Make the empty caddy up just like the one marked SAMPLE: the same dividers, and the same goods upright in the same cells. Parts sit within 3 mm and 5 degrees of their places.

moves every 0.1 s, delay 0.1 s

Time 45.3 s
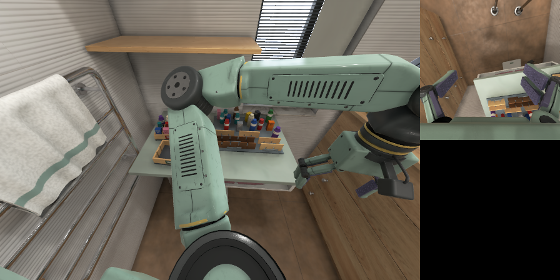C544 R570577290500600500404500527120e489536324

hold
R500501499499499500500
R500503496496496500500
R499507491490491499500e491502499
R499510485484484499500e483503498
R500510479478477499500e479505497
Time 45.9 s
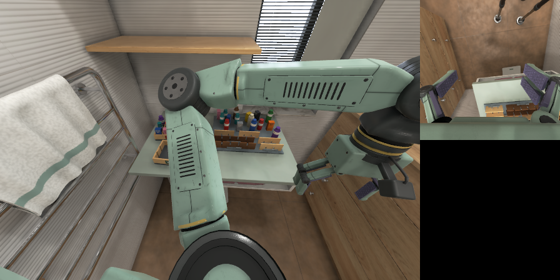C544 R570580286502599486401503513120e485537324

R504507475471470500500e474508496
R509501475466463501500e469509494
R515493479460456502500e464511492
R521485488455450504500e461513489
R526478504453447506500e459514486
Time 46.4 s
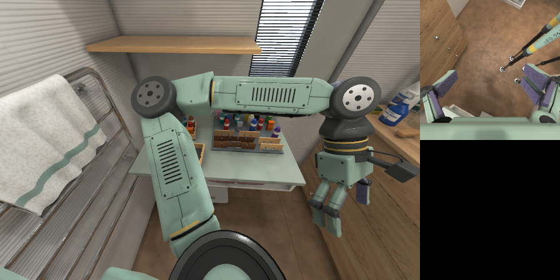C544 R575580276524578442413490452120e473541321

R529474523450445508500e460515484
R527473542447445509500e461516482
R521478559447447509500e464515480
R511487570450451508500e466513478
R502496575452455507500e469512478
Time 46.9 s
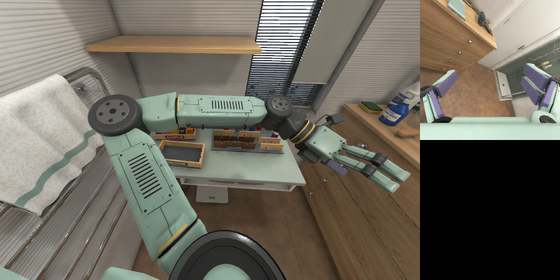C544 R588567299583523449492415448120e449548310

R493504574456460505500e473511479
R487510565463466504500
R485512549472474503500
R488510533481482501500
R493506518489490500500
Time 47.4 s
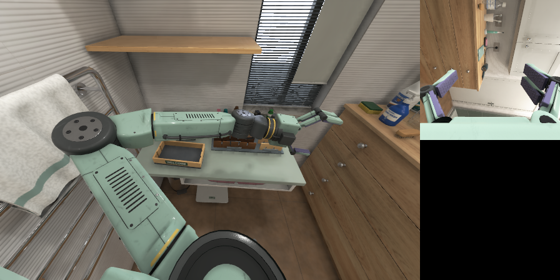C544 R583572330599511492512401510120e439552302

R498502506
hold
hold
hold
R500498501500499500500
R502495503500498499500
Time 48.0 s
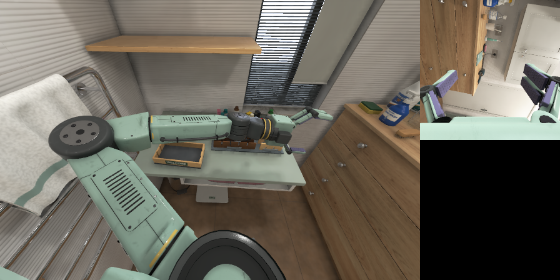C544 R582572331599510495511402514120e438552301

R505491505500496497500
R506487508500494496500
R507484510499491496500
R507481512498489495500
R506479513498488494500
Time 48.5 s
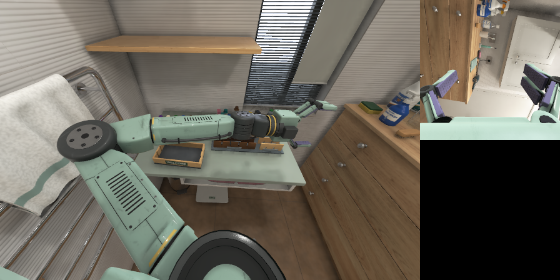C544 R586564336600504508502401517120e438558304

R503479515497487495500
R500480516496486496500e502522508
R497482515495485497500e501529509
R493487514493485498500e503532509
R488492514491485499500e505533508
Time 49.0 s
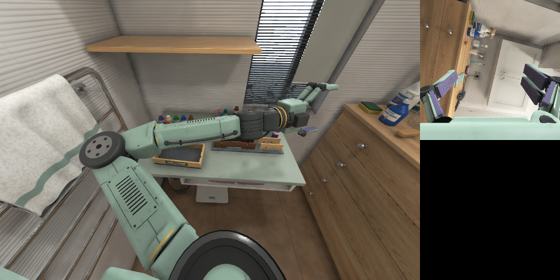C544 R585555344594500533491403525120e439570308

R484499514488484502500e504532508
R478511514483484505500e503524504
R470526516475483507500e498513498
R460543517464479509500e493498494
R451553513456475510500
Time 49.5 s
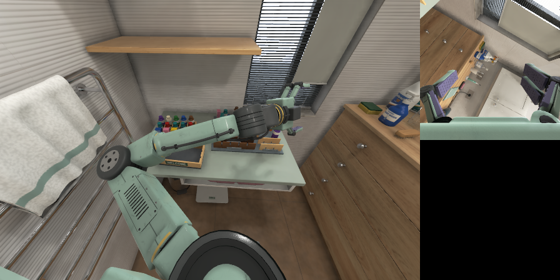C544 R573562351581522554488416552120e440581309

R444555505454472510500e487472484
R439551495455470511500e485467481
R438544484459469511500e489464480
R439536475462469512500e490466480
R444525470466471512500e494469483
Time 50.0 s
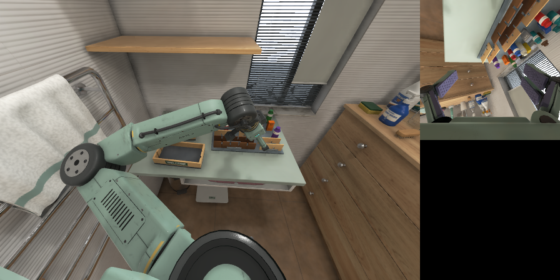C544 R542589349543578546458472586120e433569300

R448517467469473513500
R454510466474476513500
R461505468478479512500
R467501471482482510500
R474498476485485509500
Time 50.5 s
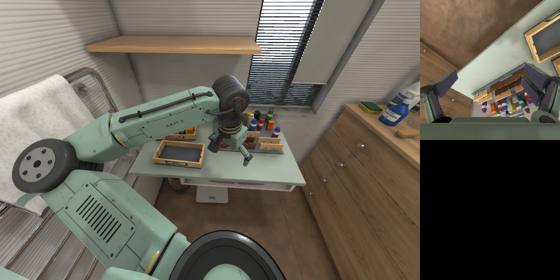C544 R516596329508599511424499565120e429555289

R482497482489489507500
R489498489493493505500
R494499495496496503500
hold
hold
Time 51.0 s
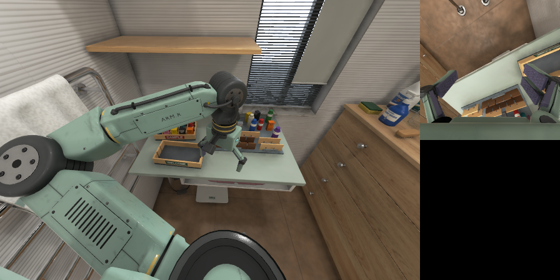C544 R510595324500600500417500556120e429551287

R500500500
hold
R500502500
R500508500e500510501
R500515500e500518501
R500518500e500520500
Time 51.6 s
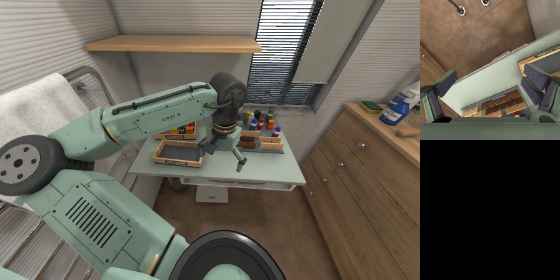C544 R510595324500600500417500556120e429551287

R500515500e500516500
R500508500
hold
hold
hold
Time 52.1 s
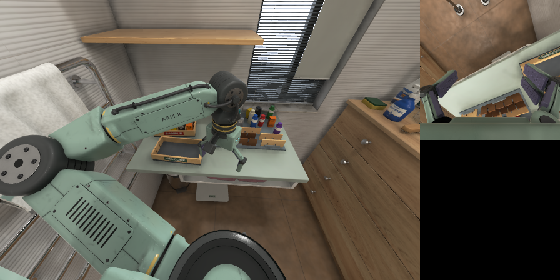C544 R510595324500600500417500556120e429551287

hold
B501498502
B504494505
B508489508
B511485512
B514480516
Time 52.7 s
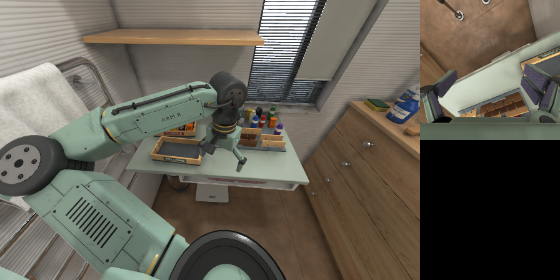C544 R510595324500600500417500556120e429552287

B517476520
B520472523
B522470525
B524467528
B526464531
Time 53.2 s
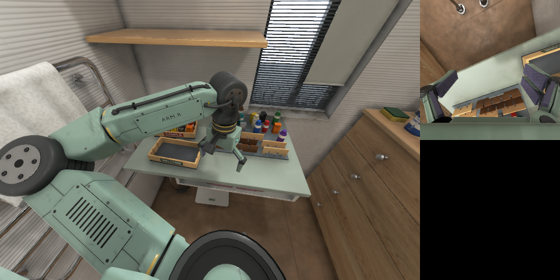C544 R510595324500600500417500556120e429552287

B528461532
B529460533
B531458535
B531458535
B531458535
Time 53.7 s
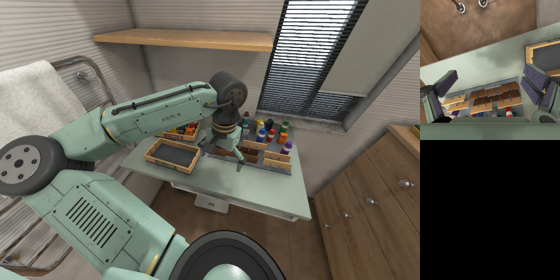C544 R510595324500600500417500556120e429552287

B530458535
B530459535
B529460534
B529460533
B527462531
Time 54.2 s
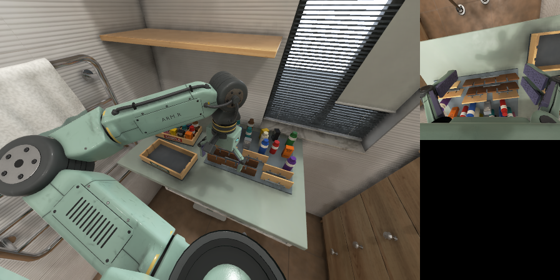C544 R510595324500600500417500556120e429552287

B526465529
B523469526
B520472523
B517476521
B515479518
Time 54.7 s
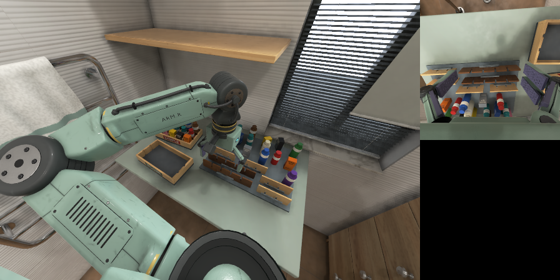C544 R510595324500600500417500556120e429552287

B512483514
B508488510
B505492506
hold
hold
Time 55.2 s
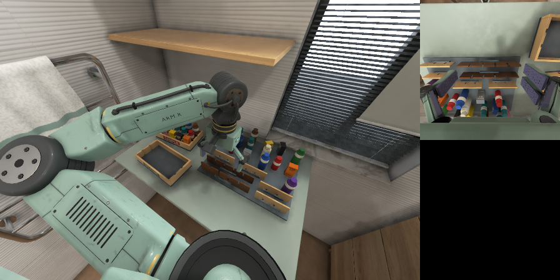C544 R510595324500600500417500556120e429551287

hold
hold
hold
R501501501500504500460
R502503503500509500460
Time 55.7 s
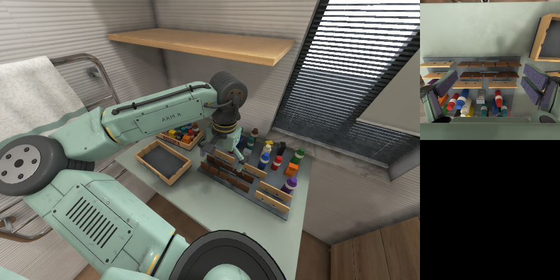C544 R510595324500600500418500558120e429552288

R504505505500513500460
R505506506500517500460
R504507506500519500460e503505508
R504508507500519500460e504493502
R505508507500518500460e503495503
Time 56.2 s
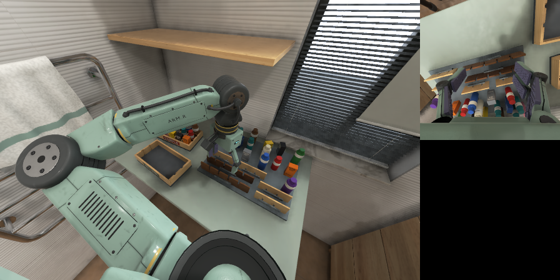C544 R512598327500600500440500580084e431554292

R505508507500518500460e503505508
R505509506500518500460e503511510
R504509506501518500460e503512509
R504509506501519500462e503512509
R505509506500519500500e504511510
